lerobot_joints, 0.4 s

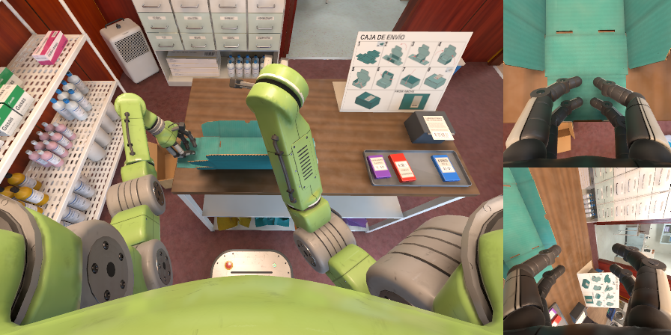R joints -32 -23 78 89 13 -119 66, 533 -51 335, 79 -4 -61, 60 -14 79, 76, tips 18 -46 147, 18 45 147, -18 45 147, -18 -45 147. L joints 19 4 57 32 72 -127 26, 531 241 26, -1 -46 -89, -100 5 -1, 16, tips 18 16 146, 18 -16 147, -18 -14 146, -18 13 146. Torso joints 721. Base. Head 0 63. Camera 91 -1 728, 46 0 -89, 0 -100 0
{"right_j1.pos": -31.8, "right_j2.pos": -23.3, "right_j3.pos": 77.8, "right_j4.pos": 89.0, "right_j5.pos": 13.1, "right_j6.pos": -118.8, "right_j7.pos": 66.3, "right_grip.pos": 60, "right_thumb_x.pos": 18.2, "right_thumb_y.pos": -46.2, "right_thumb_z.pos": 146.5, "right_index_x.pos": 18.4, "right_index_y.pos": 45.4, "right_index_z.pos": 146.5, "right_middle_x.pos": -18.4, "right_middle_y.pos": 45.0, "right_middle_z.pos": 146.9, "right_ring_x.pos": -18.4, "right_ring_y.pos": -45.4, "right_ring_z.pos": 146.8, "left_j1.pos": 19.4, "left_j2.pos": 4.0, "left_j3.pos": 56.9, "left_j4.pos": 31.8, "left_j5.pos": 71.5, "left_j6.pos": -127.4, "left_j7.pos": 26.5, "left_grip.pos": 12, "left_thumb_x.pos": 18.2, "left_thumb_y.pos": 16.1, "left_thumb_z.pos": 146.3, "left_index_x.pos": 18.4, "left_index_y.pos": -15.7, "left_index_z.pos": 146.6, "left_middle_x.pos": -18.4, "left_middle_y.pos": -13.9, "left_middle_z.pos": 145.8, "left_ring_x.pos": -18.4, "left_ring_y.pos": 12.9, "left_ring_z.pos": 145.6, "t1.pos": 721.0, "forward.pos": 0.0, "left.pos": 0.0, "turn_left.pos": 0.0, "pan.pos": 0.0, "tilt.pos": 62.9}

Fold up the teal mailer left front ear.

{"right_j1.pos": -16.2, "right_j2.pos": -22.3, "right_j3.pos": 83.8, "right_j4.pos": 82.5, "right_j5.pos": 33.9, "right_j6.pos": -130.9, "right_j7.pos": 79.7, "right_grip.pos": 100, "right_thumb_x.pos": 18.1, "right_thumb_y.pos": -72.0, "right_thumb_z.pos": 147.1, "right_index_x.pos": 18.4, "right_index_y.pos": 72.7, "right_index_z.pos": 146.8, "right_middle_x.pos": -18.4, "right_middle_y.pos": 72.7, "right_middle_z.pos": 147.1, "right_ring_x.pos": -18.4, "right_ring_y.pos": -72.5, "right_ring_z.pos": 147.0, "left_j1.pos": 17.2, "left_j2.pos": -0.1, "left_j3.pos": 61.4, "left_j4.pos": 32.5, "left_j5.pos": 72.9, "left_j6.pos": -128.7, "left_j7.pos": 30.2, "left_grip.pos": 36, "left_thumb_x.pos": 18.2, "left_thumb_y.pos": 32.3, "left_thumb_z.pos": 146.3, "left_index_x.pos": 18.4, "left_index_y.pos": -32.3, "left_index_z.pos": 146.6, "left_middle_x.pos": -18.4, "left_middle_y.pos": -45.7, "left_middle_z.pos": 146.9, "left_ring_x.pos": -18.4, "left_ring_y.pos": 62.0, "left_ring_z.pos": 146.3, "t1.pos": 723.9, "forward.pos": -0.2, "left.pos": 0.0, "turn_left.pos": 0.0, "pan.pos": 0.0, "tilt.pos": 62.9}
